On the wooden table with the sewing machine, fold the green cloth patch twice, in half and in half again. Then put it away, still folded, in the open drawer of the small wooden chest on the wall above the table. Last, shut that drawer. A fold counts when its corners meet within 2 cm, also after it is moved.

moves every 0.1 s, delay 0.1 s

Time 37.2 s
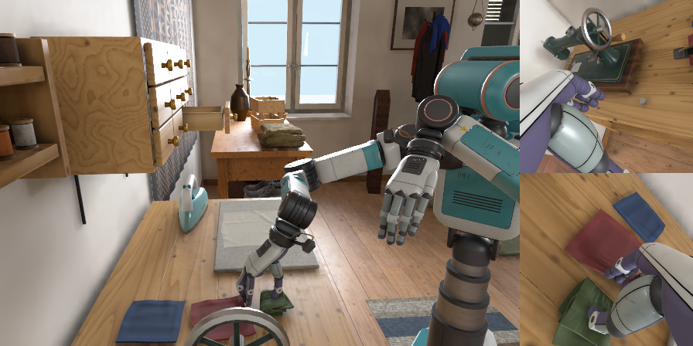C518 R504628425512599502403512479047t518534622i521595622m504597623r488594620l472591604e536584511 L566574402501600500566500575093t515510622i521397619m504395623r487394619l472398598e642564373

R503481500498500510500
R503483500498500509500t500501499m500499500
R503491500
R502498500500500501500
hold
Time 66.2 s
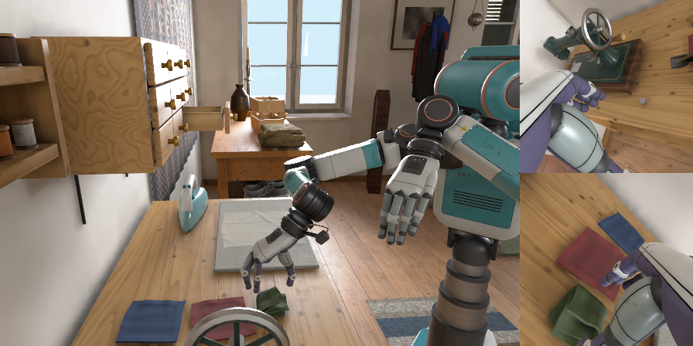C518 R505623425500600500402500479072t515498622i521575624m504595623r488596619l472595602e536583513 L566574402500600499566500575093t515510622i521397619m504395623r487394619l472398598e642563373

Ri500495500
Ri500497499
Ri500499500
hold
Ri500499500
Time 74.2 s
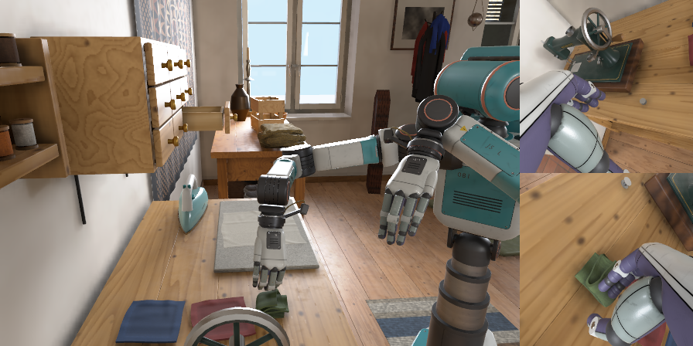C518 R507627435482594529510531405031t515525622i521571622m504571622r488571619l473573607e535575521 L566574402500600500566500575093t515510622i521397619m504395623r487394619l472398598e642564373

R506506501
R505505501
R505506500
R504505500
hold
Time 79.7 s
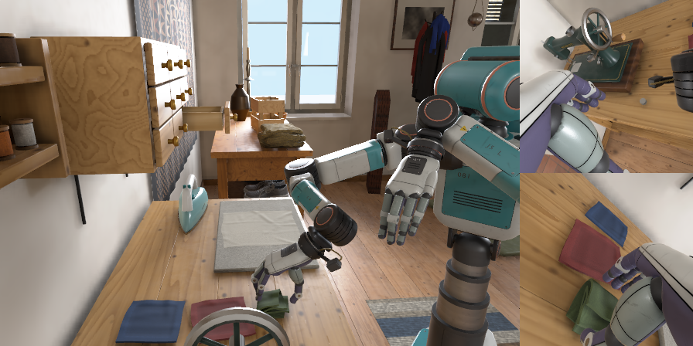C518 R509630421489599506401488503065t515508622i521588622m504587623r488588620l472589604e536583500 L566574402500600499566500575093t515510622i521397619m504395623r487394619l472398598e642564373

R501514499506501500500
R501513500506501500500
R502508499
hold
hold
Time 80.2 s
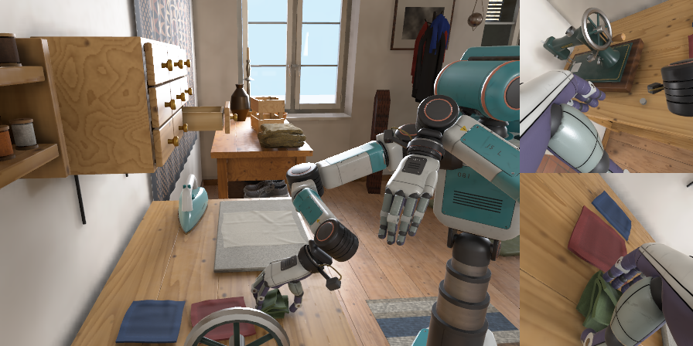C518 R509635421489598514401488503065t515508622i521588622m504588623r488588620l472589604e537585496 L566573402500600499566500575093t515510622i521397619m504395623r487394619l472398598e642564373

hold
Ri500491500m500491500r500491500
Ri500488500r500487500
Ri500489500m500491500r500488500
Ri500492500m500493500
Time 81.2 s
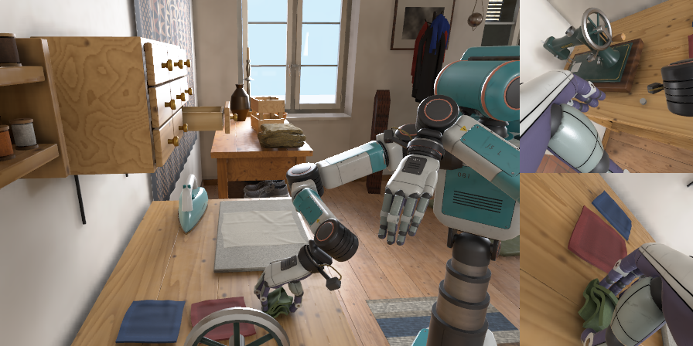C518 R509635421489598514401489503051t515508622i521573623m504575623r488574620l472589604e537585496 L566574402500600499566500575093t515510622i521397619m504395623r487394619l472398598e642564373

R502500500500500504500
R503499500500500507500
R504498500500500509500
R504498500500500511500
R504498500501500512500
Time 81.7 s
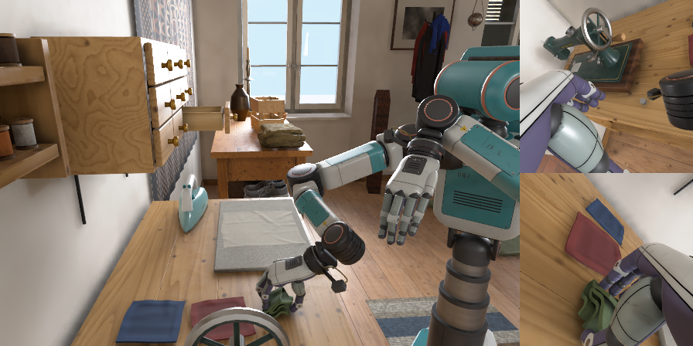C518 R510634421477596514403476503051t515508622i521573623m504574623r488574620l472589604e537585495 L566574402500600499566500575093t515510622i521397619m504395623r487394619l472398598e642564373

R504498500501500512500
R504498500500500511500
R504499501500500510500
hold
R502501500
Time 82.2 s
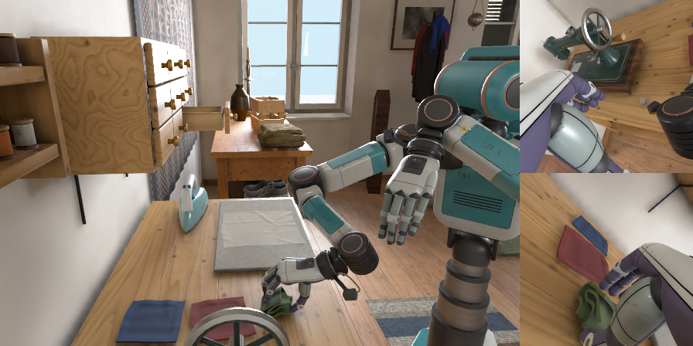C518 R510632421461591514408460503051t515508622i521573623m504574623r488574620l472589604e538587493 L566574402500600499566500575093t515510622i521397619m504395623r487394619l472398598e642564373

R501501500500500501500t500499500
hold
R501500500t500501500i500502500m500501500r500502500l500499500
R502495500t500505500l500495501
R502489500t500508500l500493502e497493503
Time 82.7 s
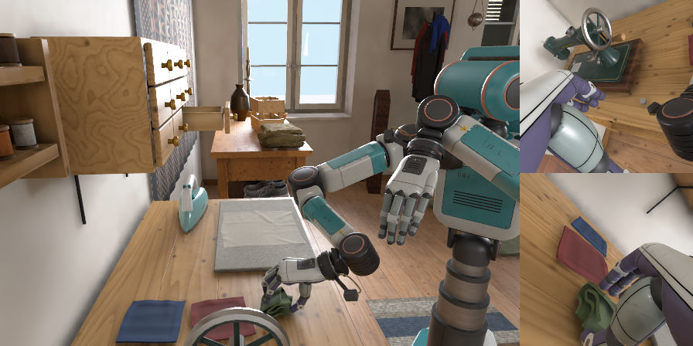C518 R511632421460591514409460503051t515509622i521575623m504575623r488576620l472587605e538587493 L566574402501600500566500575093t515510622i521397619m504395623r487394619l472398598e642564373

R502486500500500500500t500510500e496490505
R502486500500500497500t501510499i500494500m500496500r500496500l500494502
R499484501499499491500t500499500i500501500m500501500r500500499l500502499
R497484502498498486500t500500501i500502500m500501500r500501500l500501500
R495487503497498483500t500500501r500502500l500497500
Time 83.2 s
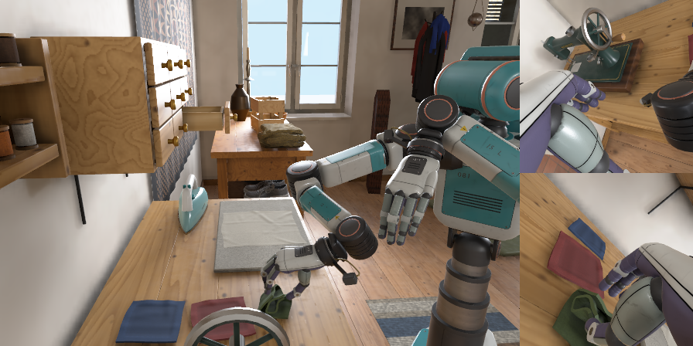C518 R510623421472595513404471502043t515517622i521574623m504575623r488575619l472582606e536581496 L566574402500600499566500575093t515510622i521397619m504395623r487394619l472398598e642564373

R493491505497498483500
R491496507497498483500
R491499508497498484500
R494500506498499490500
hold
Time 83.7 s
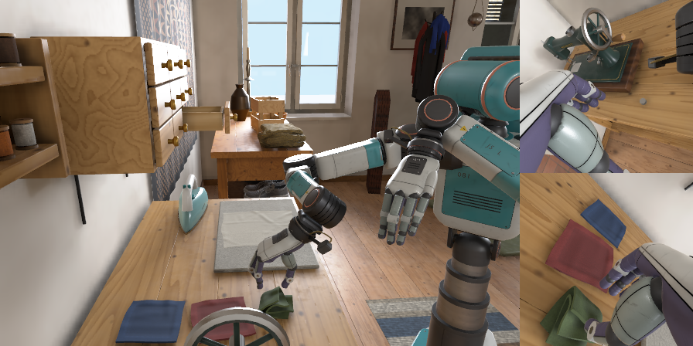C518 R506621424500600507400500499042t515519622i521576623m504575623r488576619l472577607e534578504 L566574402500600499566500575093t515510622i521397619m504395623r487394619l472398598e642564373

hold
hold
R502501500500499501500t500499499i500502500m500502500r500502500l500502500
R502501500500498502500t500495499i500505500m500506500r500505500l500505500
R501502500500497503500t500492500i500508500m500509500r500508500l500507499
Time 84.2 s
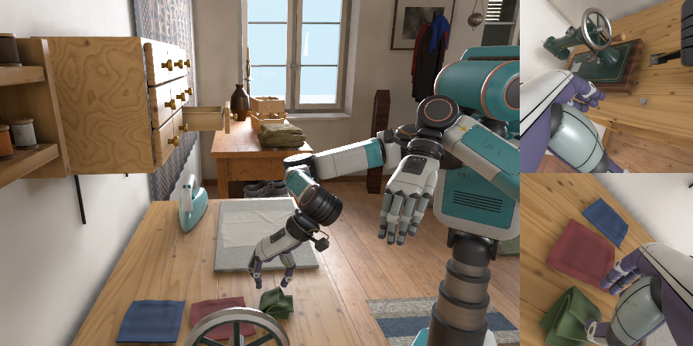C518 R506621424499600507400499499043t515518622i521577623m504577623r487577619l472579607e534578504 L566574402500600500566500575093t515510622i521397619m504395623r487394619l472398598e642564373

R501502500499497503500t500489500i500509500m500510500r500510500l500509498
R502503500499497502500t500489500i500508500m500511500r500511500l500509497
R502503500500497502500t500489500i500510499m500511500r500511500l500508497
R501503500500498503500t500491500i500510498m500509500r500509500l500508497
R501504500500498503500t500494500r500506500
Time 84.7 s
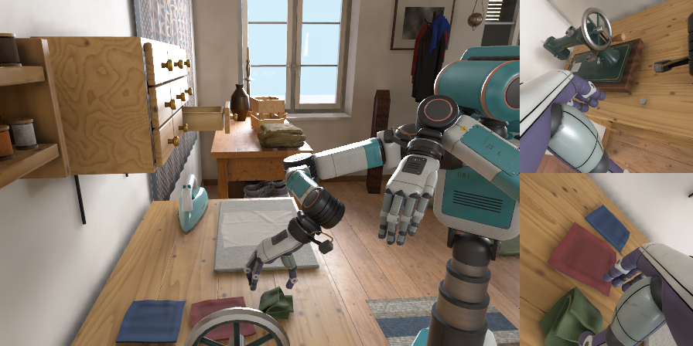C518 R506623424493600506400494493077t515501622i521593622m504594623r487594620l472593603e534579506 L566574402500600500566500575093t515510622i521397619m504395623r487394619l472398598e642564373

R502504500500497502500
R502504500500497502500m500501500
R501505500500498502500
R501505501500498502500
R501505501500498503500
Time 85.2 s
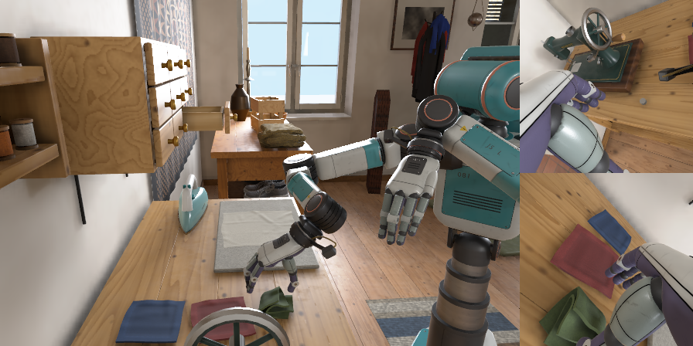C518 R506625424489599506401490488083t515499622i521596621m504597623r487597620l472596602e535580507 L566574402500600500566500575093t515510622i521397619m504395623r487394619l472398598e642564373

R502505500499497503500
hold
hold
R501500500
hold
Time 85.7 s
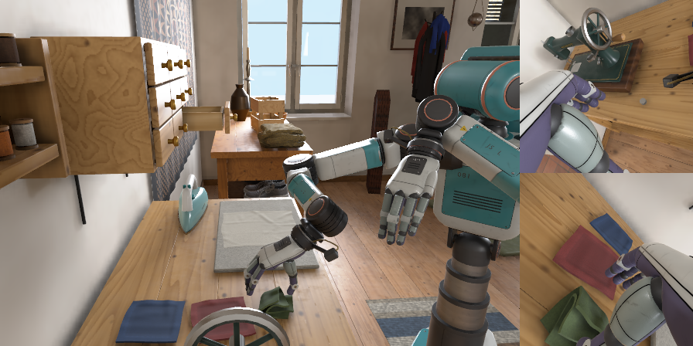C518 R506627424487599504402487485083t515499622i521596621m504597623r487597620l472596602e535581509 L566574402500600500566500575093t515510622i521397619m504395623r487394619l472398598e642564373

hold
R502505500
R502510500e500501502
R502512500
R502512500
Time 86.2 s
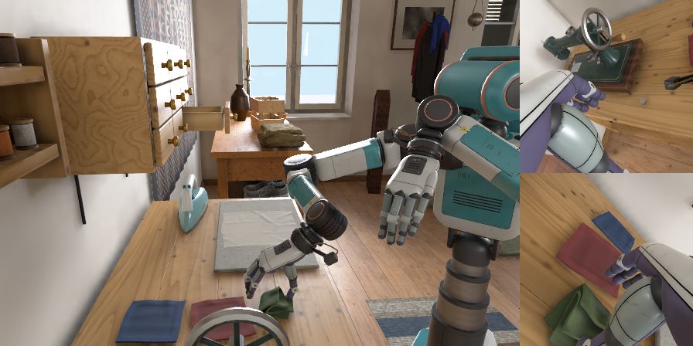C518 R506629424487599504402487485083t515499622i521596621m504597623r487597620l472596602e535581508 L566574402501600499566500575093t515510622i521397619m504395623r487394619l472398598e642564373

R502512500
R503510500
R510507501
R517503502
R521502502t500498500
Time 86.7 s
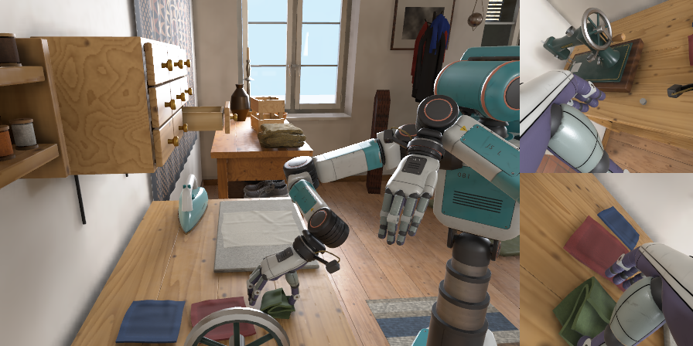C518 R509634425487599504402487485081t515501622i521596621m504597623r487597620l472596602e536583509 L566573402500600499566500575093t515510622i521397619m504395623r487394619l472398598e642564373

R521502502t500497500
R521502502t500496500
R521502502
R521503503501500500500t501496500
R519502502
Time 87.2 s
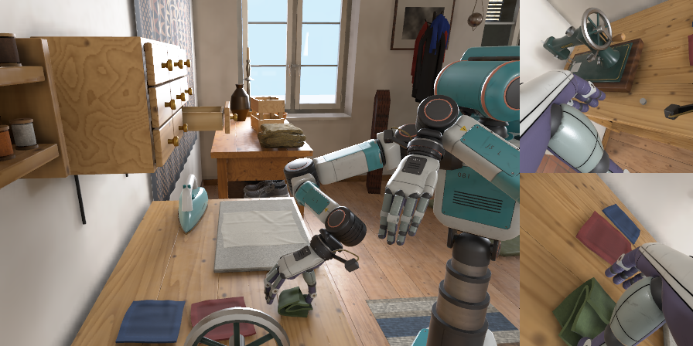C518 R518634426487599504402487485082t514499622i521596621m504597623r487597620l472596602e536585508 L566574402501600500566500575093t515510622i521397619m504395623r487394619l472398598e642564373

R512500501
R506497501
R503494501t501497500e499494504
R501494500
R501496500t500501500
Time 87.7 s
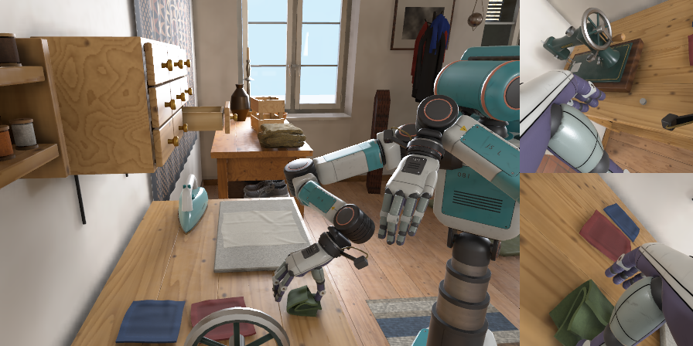C518 R522632426487599505402488485086t515496622i521596621m504597623r487597620l472596602e536584508 L566573402500600499566500575093t515510622i521397619m504395623r487394619l472398598e642563373

hold
Rt500502500
hold
hold
R501503503
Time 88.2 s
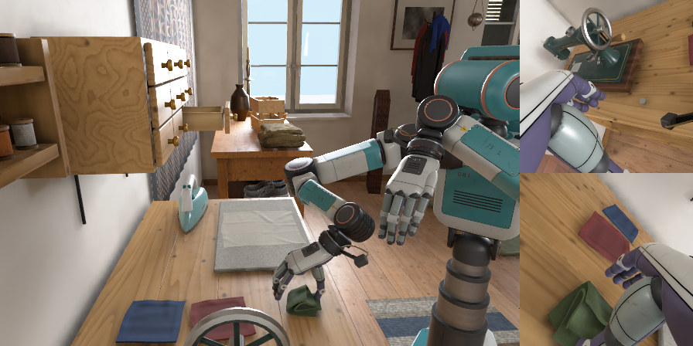C518 R522631426487599505402488485084t515498622i521596621m504597623r487597620l472596602e536584508 L566574402500600500566500575093t515510622i521397619m504395623r487394619l472398598e642563373

R501505505
R500505505
R498504504
R497502502
R496500501
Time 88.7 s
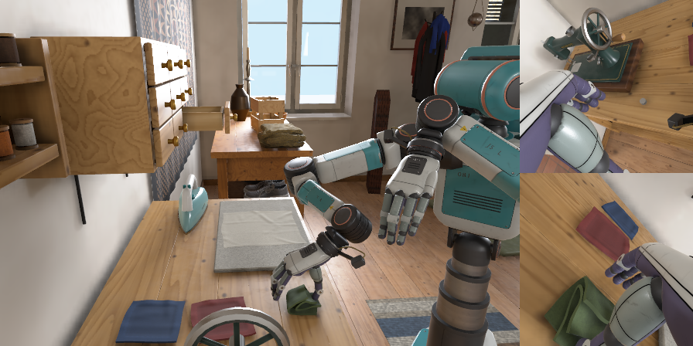C518 R521633428487599505402488485084t515498622i521596621m504597623r487597620l472596602e536584510 L566574402500600499566500575093t515510622i521397619m504395623r487394619l472398598e642563373

R496497500t499501500
R497494500
R497492500
R496492499
R494492499
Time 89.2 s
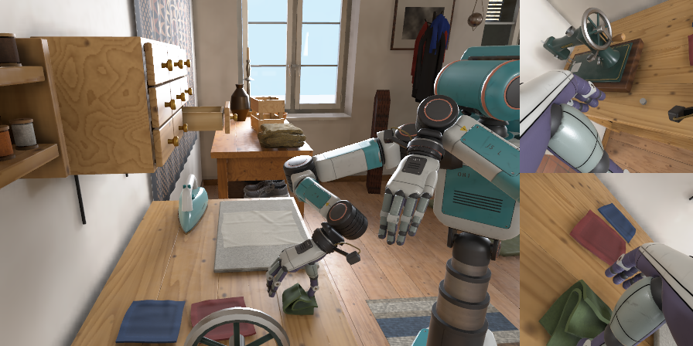C518 R518630428487599505402488485083t515498622i521596621m504597623r487597620l472596602e536582511 L566574402500600499566500575093t515510622i521397619m504395623r487394619l472398598e642563373

R493491499
R492491499
R491493498
R490495498
R490496499
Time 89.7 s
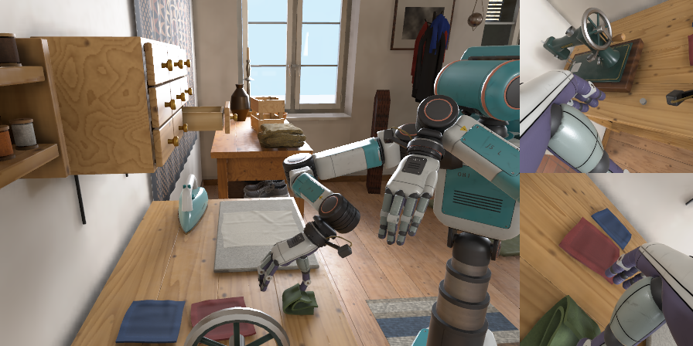C518 R512626428487599505402488485083t515498622i521596621m504597623r487597620l472596602e535580511 L566574402500600499566500575093t515510622i521397619m504395623r487394619l472398598e642563373

R495497500
hold
hold
R501500500
hold
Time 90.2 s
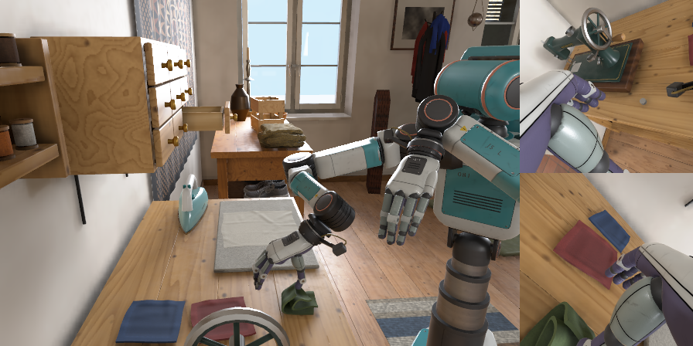C518 R511625428487599505402488485083t515498622i521596621m504597623r487597620l472596602e535580511 L566574402500600499566500575093t515510622i521397619m504395623r487394619l472398598e642563373

hold
hold
hold
hold
hold
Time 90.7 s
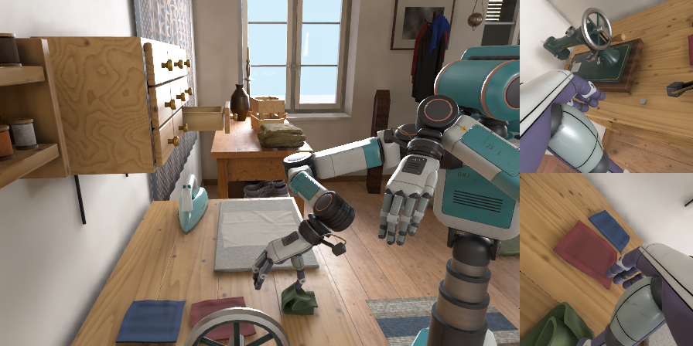C518 R510625428487599505402488485083t515498622i521596621m504597623r487597620l472596602e535580511 L566574402500600499566500575093t515510622i521397619m504395623r487394619l472398598e642563373

hold
hold
hold
hold
hold
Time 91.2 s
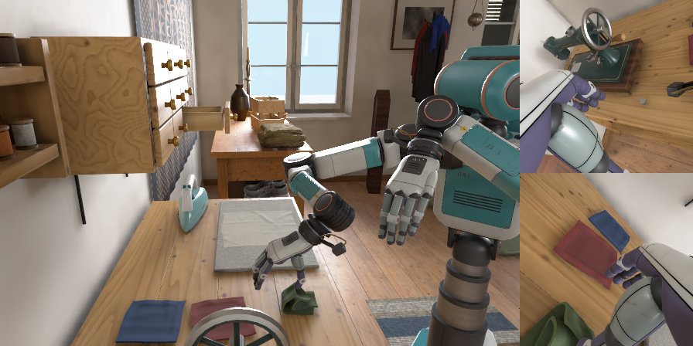C518 R511625428487599505402488485083t515498622i521596621m504597623r487597620l472596602e535580511 L566574402500600499566500575093t515510622i521397619m504395623r487394619l472398598e642563373

hold
hold
hold
hold
hold
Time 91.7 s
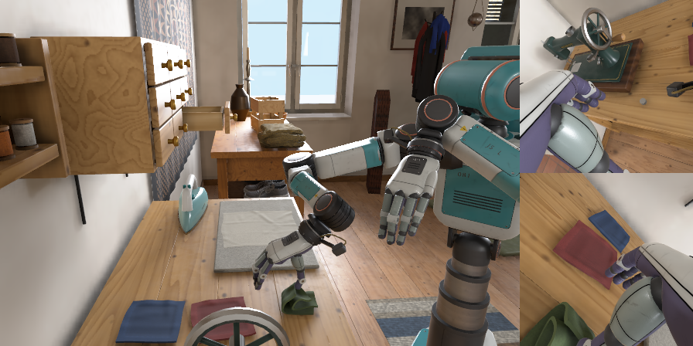C518 R511625428487599505402488485083t515498622i521596621m504597623r487597620l472596602e535580511 L566574402500600499566500575093t515510622i521397619m504395623r487394619l472398598e642563373

hold
hold
hold
hold
hold
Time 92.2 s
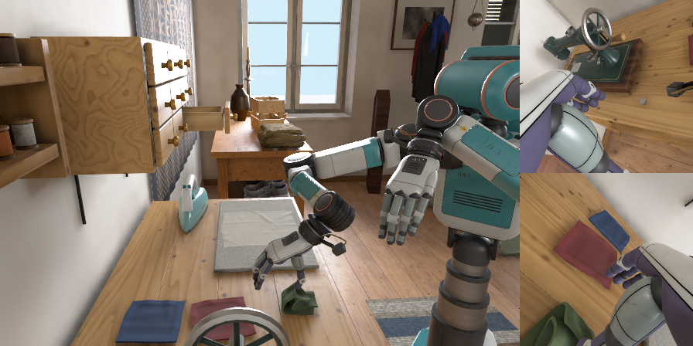C518 R511625428487599505402488485083t515498622i521596621m504597623r487597620l472596602e535580511 L566574402500600499566500575093t515510622i521397619m504395623r487394619l472398598e642563373

hold
hold
hold
hold
hold
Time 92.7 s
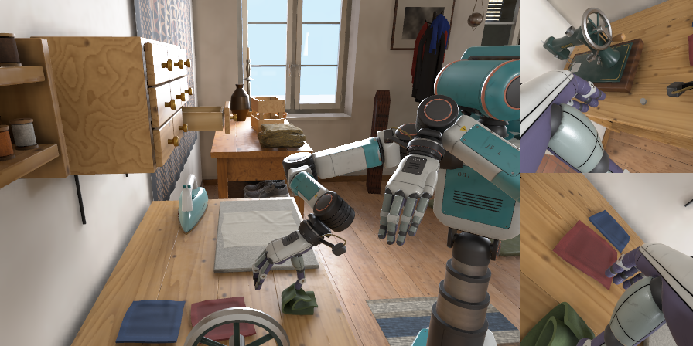C518 R511625428487599505402488485083t515498622i521596621m504597623r487597620l472596602e535580511 L566574402500600499566500575093t515510622i521397619m504395623r487394619l472398598e642563373

hold
hold
hold
hold
hold
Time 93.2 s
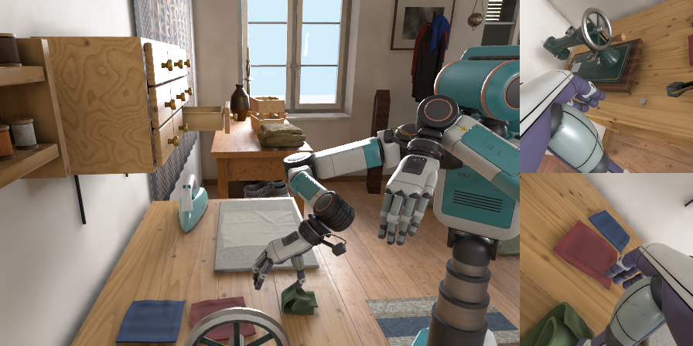C518 R511625428487599505402488485083t515498622i521596621m504597623r487597620l472596602e535580511 L566574402500600499566500575093t515510622i521397619m504395623r487394619l472398598e642563373

hold
hold
hold
hold
hold
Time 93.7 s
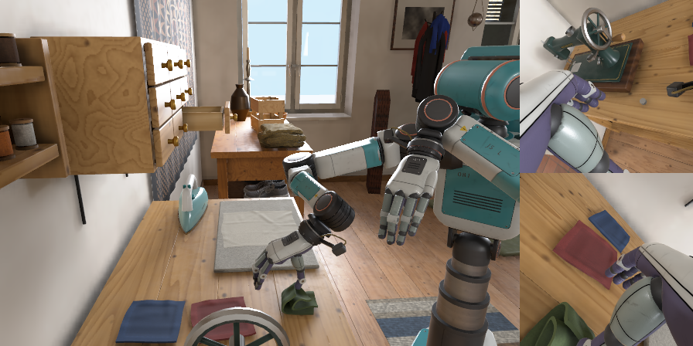C518 R511625428487599505402488485083t515498622i521596621m504597623r487597620l472596602e535580511 L566574402500600499566500575093t515510622i521397619m504395623r487394619l472398598e642563373

hold
hold
hold
hold
hold
